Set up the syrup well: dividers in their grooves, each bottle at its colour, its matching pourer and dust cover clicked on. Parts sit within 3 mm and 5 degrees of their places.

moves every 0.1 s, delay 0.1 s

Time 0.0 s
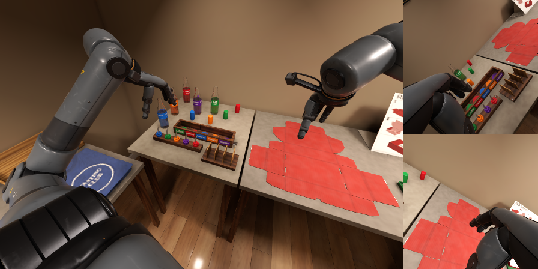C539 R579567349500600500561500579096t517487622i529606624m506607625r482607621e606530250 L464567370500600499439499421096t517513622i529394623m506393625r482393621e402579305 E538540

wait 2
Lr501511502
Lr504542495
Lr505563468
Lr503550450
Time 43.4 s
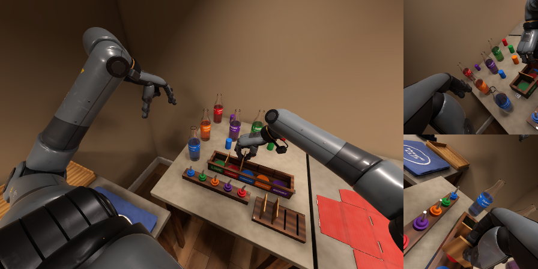C539 R544619362497600499408498540000t516539623i524553624m506554624r487542557e584557270 L464566370500600499439499421096t517513622i529394623m506393625r487460567e402579305 E538540

R501490500
R500490500
hold
R500498500
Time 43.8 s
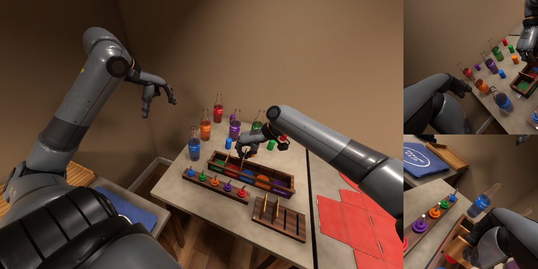C539 R544616362498600499408498540000t516539623i524553624m506553624r487542557e585555270 L464566370500600499439499421096t517513622i529394623m506393625r487460567e402579305 E538540

hold
hold
R501501499502500500500
R500502499503501499500e507498496
R500503499e504497497
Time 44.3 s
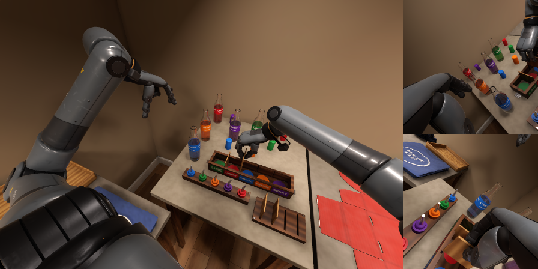C539 R544616362498600501409498540000t516539623i524553624m506553624r487542557e586555269 L464566370500600499439499421096t517513622i529394623m506393625r487460567e402579305 E538540

R500503499501500500500e501499500
R500504500
R500504500t505525489i499484493m500489494r500501499
R500504499
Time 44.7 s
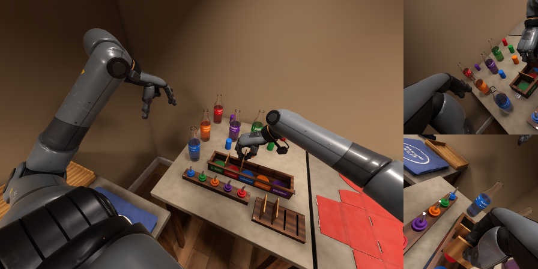C539 R544618362498600502409497541000t517539623i524553624m506553624r486542557e587556269 L464567370500600499439499421096t517513622i529394623m506393625r487460567e402579305 E538540

R500504499
R500504500
R500505500
hold
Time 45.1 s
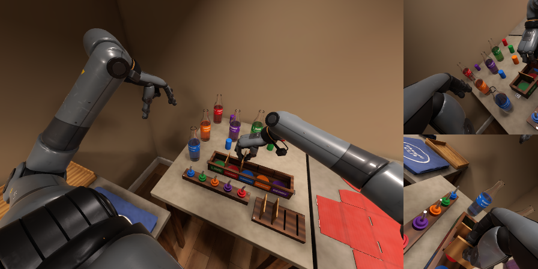C539 R544620362498600502409497541000t517539623i524554625m506553624r486543556e587556269 L464567370500600499439499421096t517513622i529394623m506393625r487460567e402579305 E538540

R501503500
hold
hold
R501497500
R501492500
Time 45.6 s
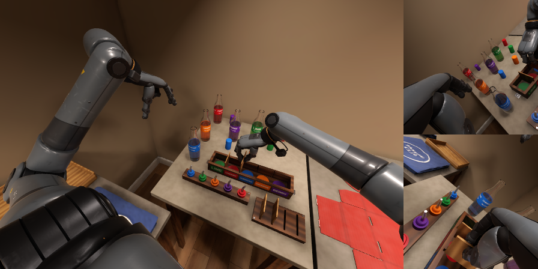C539 R544620362498600503409497541000t517539623i524554625m506553623r486543556e587557269 L464567370500600499439500421096t517513622i529394623m506393625r487460567e402579305 E538540

R500490500
R500490500
R500493500
hold
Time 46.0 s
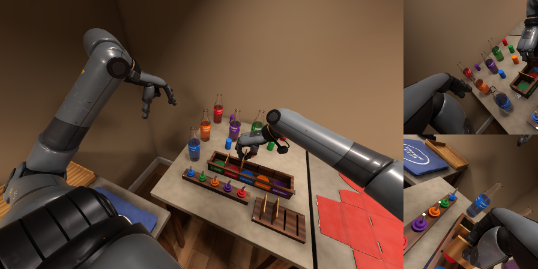C539 R544617362498600502409497541000t517539623i524554625m506553624r486543556e587555268 L464567370500600499439499421096t517513622i529394623m506393625r487460567e402579305 E538540

R500500500
hold
hold
Ri499483492m500490495
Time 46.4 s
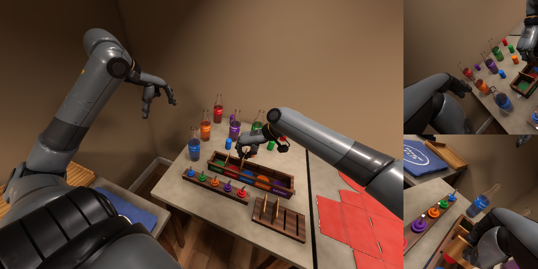C539 R544616362498600502409497541000t517539623i524554625m506553624r486543556e587555268 L464567370500600499439499421096t517513622i529394623m506393625r487460567e402579305 E538540

hold
R501501501499498501500
R501502501498496503500
R499503500
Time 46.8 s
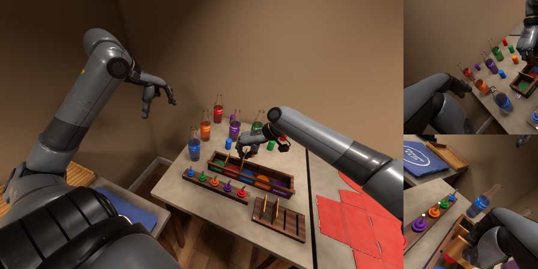C539 R544616362497600501408497539000t517539623i524554625m506553624r486543556e587555269 L464567370500600499439499421096t517513622i529394623m506393625r487460567e402579305 E538540

R500504500
R500504499
R500503499
R500503500
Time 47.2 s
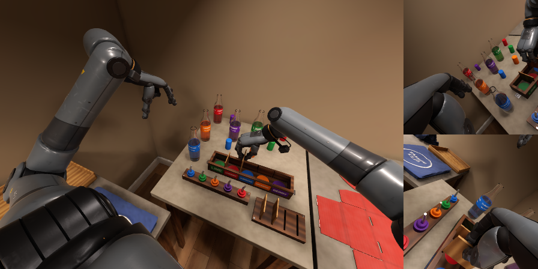C539 R544618362496600500407496538000t517539623i524554625m506553624r486543556e585557270 L464567370500600499439499421096t517513622i529394623m506393625r487460567e402579305 E538540

R500504500
R500505500
R500505500
R500504499
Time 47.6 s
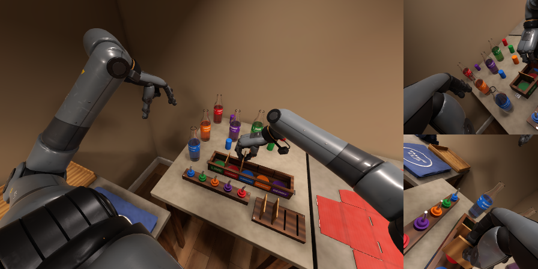C539 R544620362495600500407496538000t517539623i524553624m506554624r486543556e584558270 L464567370500600499439499421096t517513622i529394623m506393625r487460567e402579305 E538540

hold
hold
R500498500
R500494500
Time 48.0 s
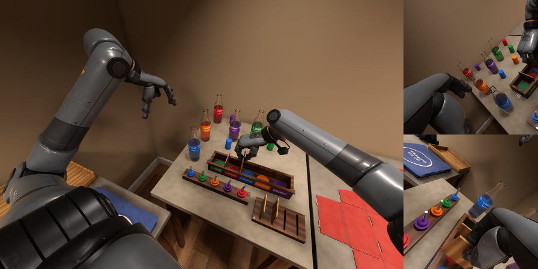C539 R544620362495600500407496538000t517539623i524553624m506554624r486543556e584558270 L464567370500600499439499421096t517513622i529394623m506393625r487460567e402579305 E538540

R501491500
R500491500
R500494500
hold
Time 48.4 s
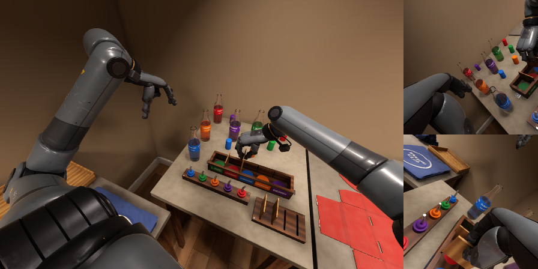C539 R544616362496600500407496538000t517539623i524553624m506554624r486543556e585557270 L464567370500600499439499421096t517513622i529394623m506393625r487460567e402579305 E538540

hold
hold
R501502499502502501500e507497496
R501503498504504501500e514498492
R501503498503503501500
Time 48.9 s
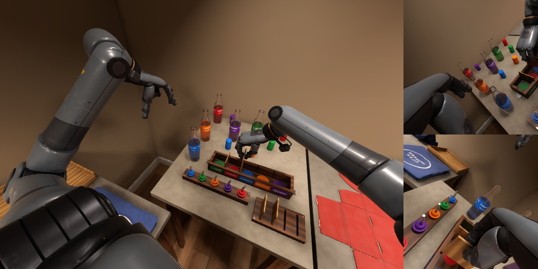C539 R544617362495600502408494539000t517539623i524553624m506554624r486543556e588556268 L464567370500600499439499421096t517513622i529394623m506393625r487460567e402579305 E538540

R501504499
R500503501
R499504501
R500504500
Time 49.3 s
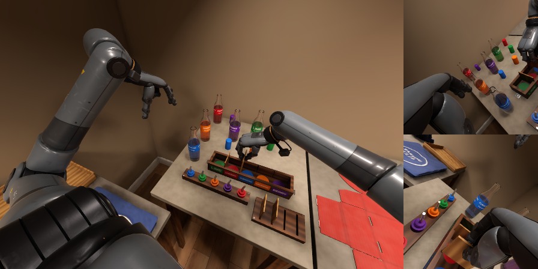C539 R544618362494600504409493541000t517539623i524553624m506554624r486543556e588557268 L464567370500600499439499421096t517513622i529394623m506393625r487460567e402579305 E538540

R501503499
R500504499
R500506500
R500504500
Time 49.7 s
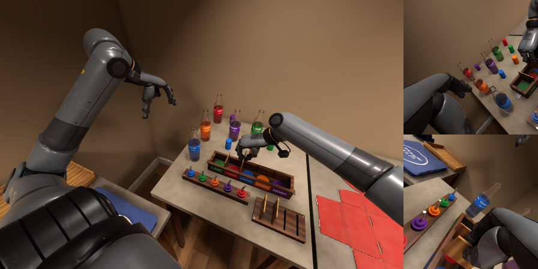C539 R544620362494600504409493541000t517539623i524553624m506554624r486543556e588558268 L464567370500600499439499421096t517513622i529394623m506393625r487460567e402579305 E538540

hold
hold
hold
hold
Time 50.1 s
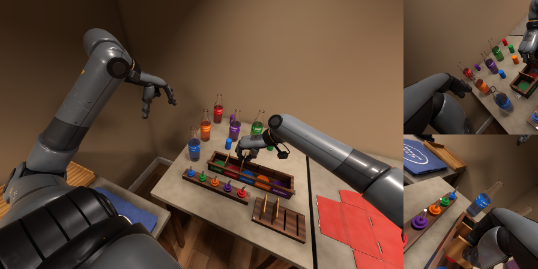C539 R544621362494600504409493541000t517539623i524553624m506554624r486543556e588559268 L464567370500600499439499421096t517513622i529394623m506393625r487460567e402579305 E538540

R500505500
R499511500500500499500t504524489
R499514500
R500515500
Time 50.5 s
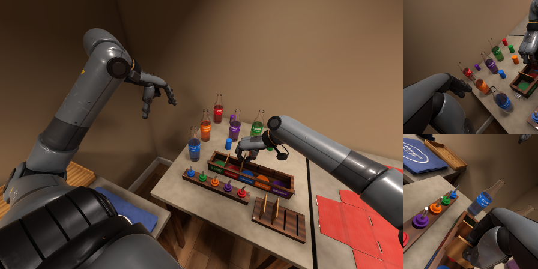C539 R544623362495600504409493541000t517539623i524553624m506554624r486543556e587560268 L464567370500600499439499421096t517513622i529394623m506393625r487460567e402579305 E538540

R500514500
R500510500t503518493i499487495m500492496
R500505500t501506498i500496498m500497498
Rt500499500i500501500m500501500
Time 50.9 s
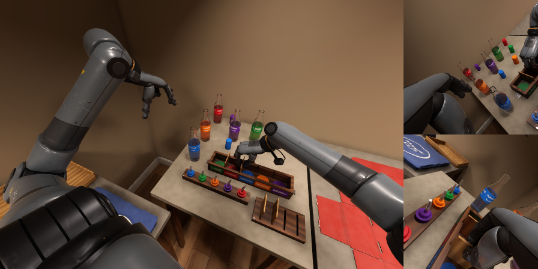C539 R544629362495600504409494541000t517539623i524554625m506554624r486543556e586563268 L464567370500600499439499421096t517513622i529394623m506393625r487460567e402579305 E538540

R500500499t500499500m500501500
Rt500499500i500501500m500502500
Rt500498500i500502500m500502500
Rt500495500i501507500m500506500r500499502
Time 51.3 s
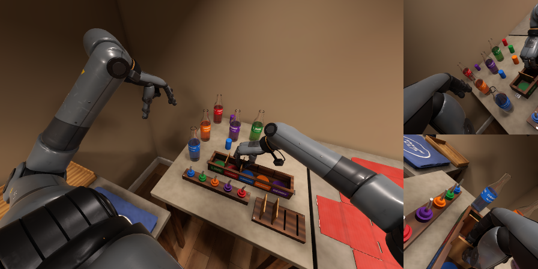C539 R544630362495600504409494541003t516536623i524556625m506556624r486543556e586563268 L464567370500600499439499421096t517513622i529394623m506393625r487460567e402579305 E538540

Rt500493500i501508500m500506500r500499505
Rt500496500i501505500m500505500r500499505
Rr500499505
Rr500499505
